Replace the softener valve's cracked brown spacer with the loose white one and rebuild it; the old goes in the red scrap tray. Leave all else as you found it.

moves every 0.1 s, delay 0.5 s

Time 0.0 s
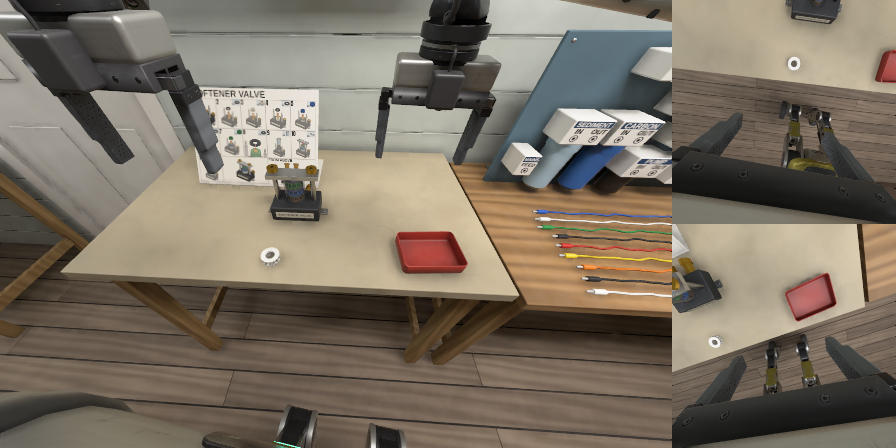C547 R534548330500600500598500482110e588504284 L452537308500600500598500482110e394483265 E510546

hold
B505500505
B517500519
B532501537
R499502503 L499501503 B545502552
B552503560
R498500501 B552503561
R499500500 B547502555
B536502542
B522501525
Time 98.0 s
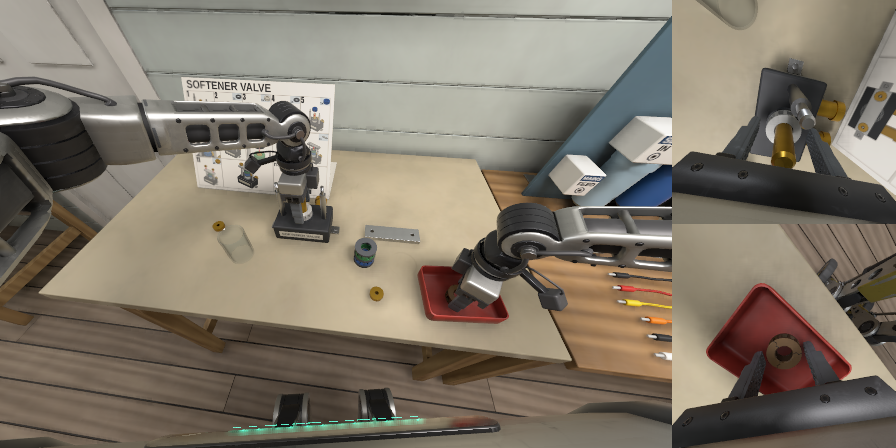C551 R565613295500600500440500420062e625532264 L481600345500600500512500599064e425529302 E497550

R454482525499486500500e467486550 L496473498
R452485526500485500500 L480482489
R451487525500485500500 L462490480
R449490525500486501500 L452498475
R451494525501486501500 L451505473e453499472
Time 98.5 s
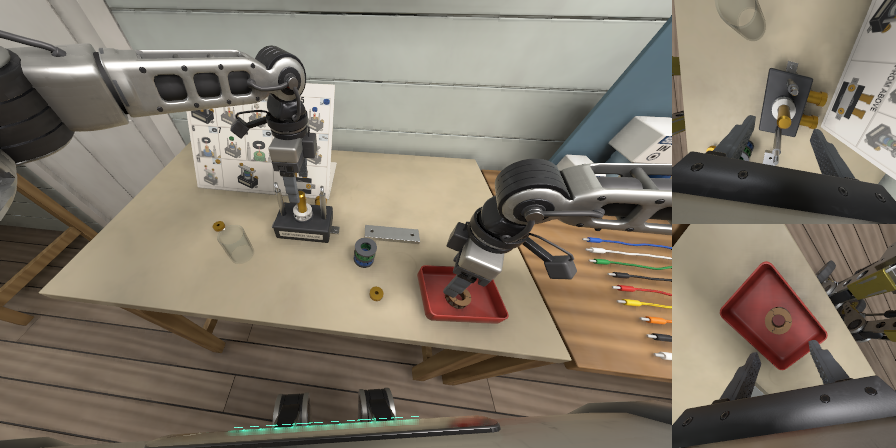C551 R554599301500600500452500412067e619528275 L481580345500600500512500599076e424520301 E497550

R458501522501488500500 L452513473
R467508517500490500500 L454519474
R482513510500494501500e482504509 L461528478
R495514504 L470534484
R501510501 L484531491
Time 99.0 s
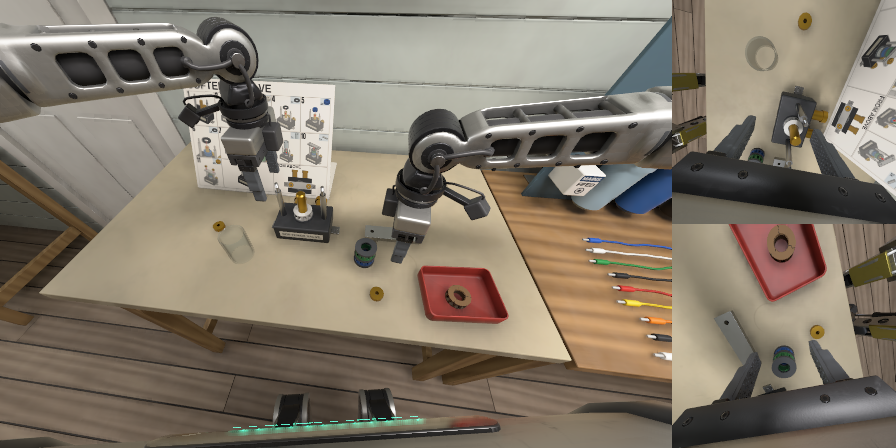C551 R527592316500600500478500403067e596524298 L462576335500600501512499599076e404517291 E497550

L495522497
R501501500500499500500 L500512500
hold
L500501500
hold
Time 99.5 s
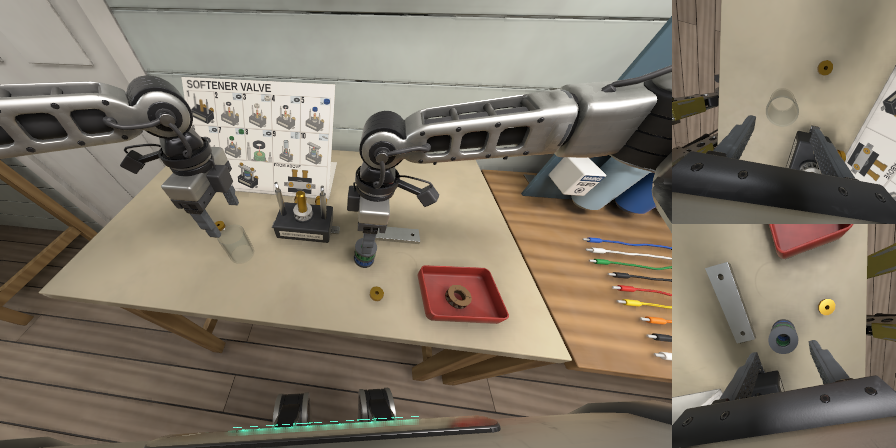C551 R518598321500600500487500401067e586526303 L443590325500600500512500599076e389523279 E497550

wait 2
R500509499
R501518499
R501526500
R500531501
R499533500
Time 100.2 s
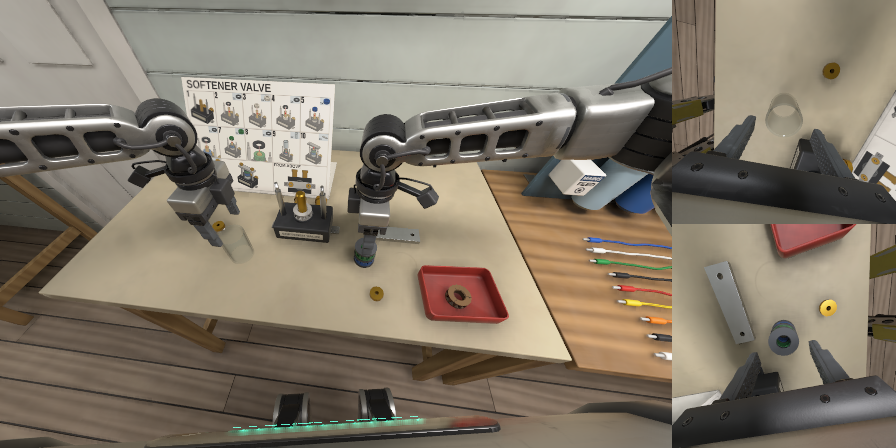C551 R518598320500600500488500401067e586526303 L443594325500600500512500599076e389525279 E497550

R500530500
R500522500
R500513500
R500506500
R500503500
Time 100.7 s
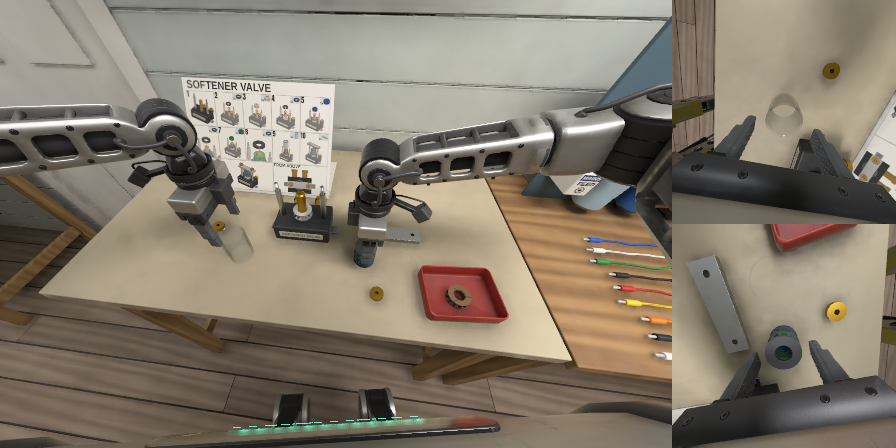C551 R518610320500600499488499401067e584534304 L443594325500600500512500599076e389525279 E497550

hold
hold
hold
R500500500500500500460
R500500500500500500460
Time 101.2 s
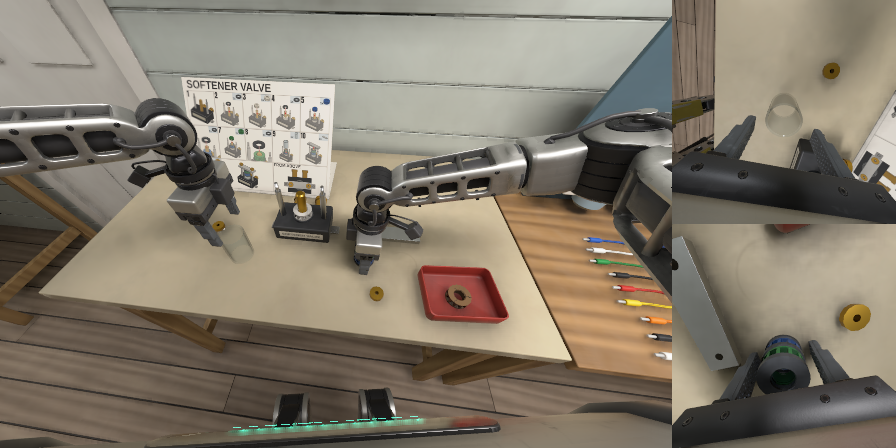C551 R518619320500600499488499401067e583538304 L443594325500600500512500599076e389525279 E497550

R500500500500500500460
R500500500500500500490
R500496500500500500490
R500488500500500500490
R499474501
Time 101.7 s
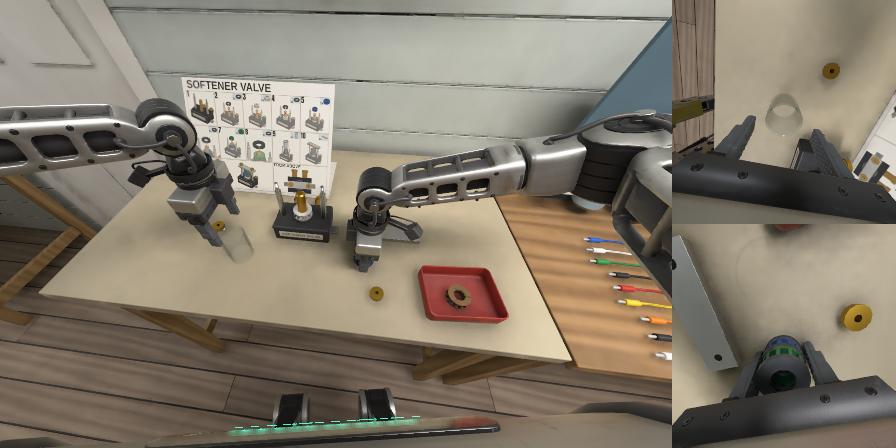C551 R518619320500600500488500401049e583538304 L443594325500600500512500599076e389525279 E497550

R498459501
R495448503e501471501 Le500501500
R490444507e494470502
R483445511e485473504
R476449515e478476505 Le501497501
R468455520 L500499500
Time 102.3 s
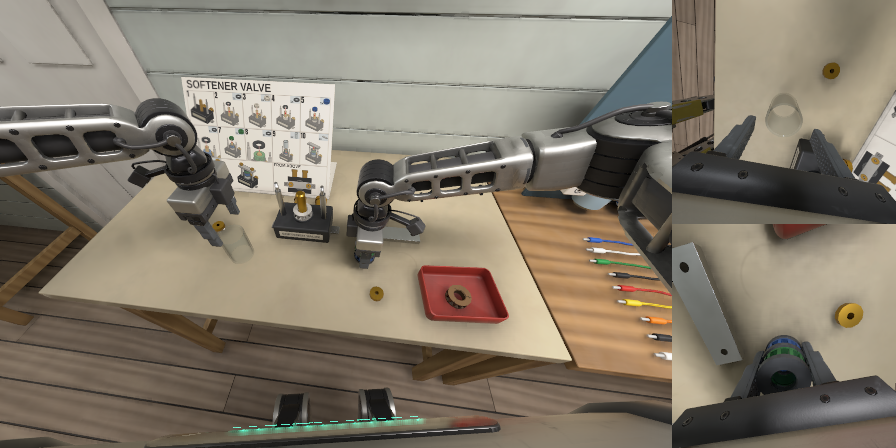C551 R518611320500600500488500401049e585532303 L443594325500600500512500599076e389525279 E497550

R462464525
R456475529
R452486532
R455500530
R463514525
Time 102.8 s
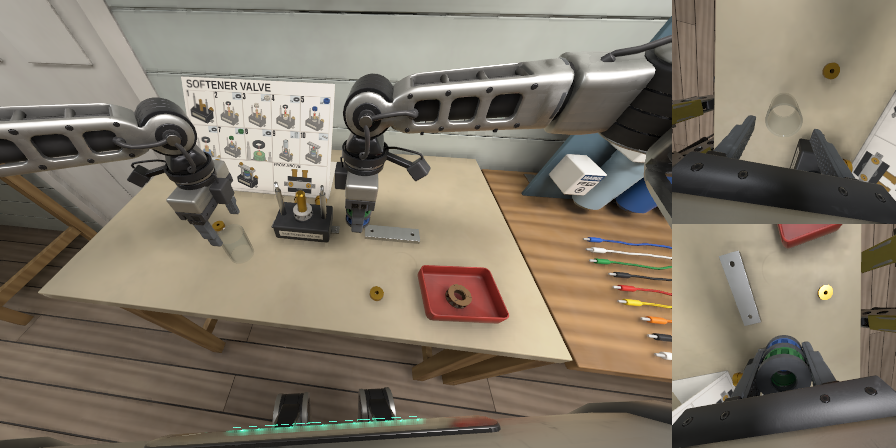C551 R509582326500600499488499401049e575518306 L443593325500600500512500599076e389524279 E497550

R475524517
R489529508
R498527503
R502521501501501500500
R501515500
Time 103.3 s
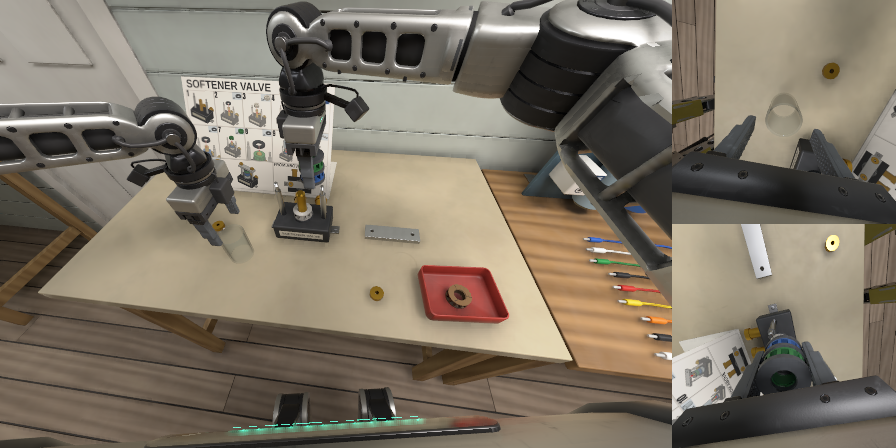C551 R485574342500600499488499401049e546519308 L443593325500600500512500599076e389524279 E497550

R500512500
R500509500
hold
hold
hold
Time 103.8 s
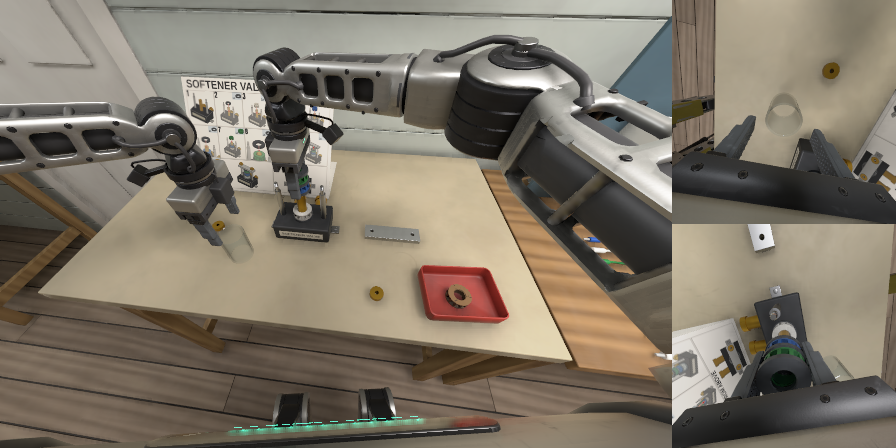C551 R481586345500600500487500401049e542525308 L443593325500600500512500599076e389524279 E497550

R500507500 L500508500
R500515500 L500516500
R500521500 L500523500
R500523500 L500525500
R500518500 L500520500
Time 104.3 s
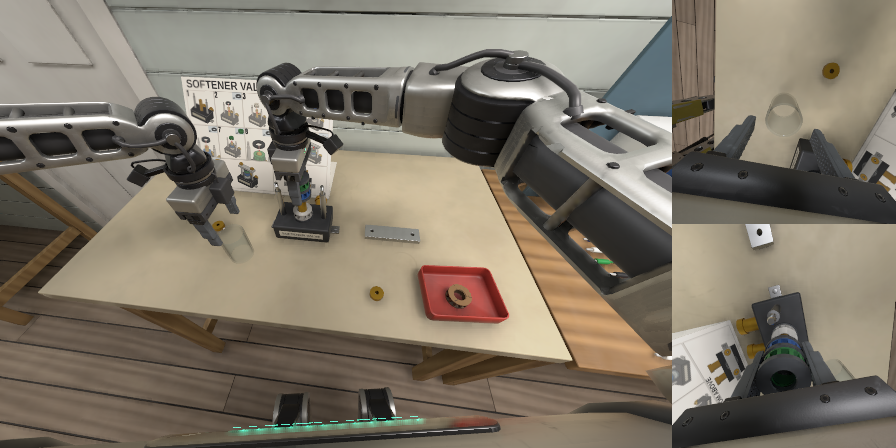C551 R481589345500600500487500401049e542527308 L443593325500600500512500599076e389524279 E497550

R500512500 L500513500
R500506500 L500507500
L500503500
hold
hold
